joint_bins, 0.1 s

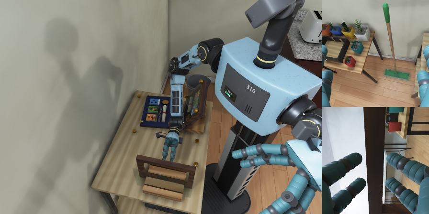R joints 4 51 -69 96 -135 -41 -15, 370 -91 194, 69 72 0, 1 0 -100, 28, tips 19 -23 130, 19 21 129, -19 21 129, -19 -21 129. L joints 18 92 35 126 -76 80 -82, 415 290 706, 77 -26 -58, -47 -85 -24, 112, tips 19 66 131, 19 -66 131, -19 -66 131, -19 66 131. Torso joints 890. Base. Camera 635 346 1089, -33 -60 -73, -87 49 -2

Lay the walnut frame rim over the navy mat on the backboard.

129 126 128 128 129 130 128 90 128 128 128 128 128 128 128 128 128 128 128 128 128 128 128 128 128 128 128 255 128 128 128 128 128 128 128 128 128 128 128 128 128 128 128 128
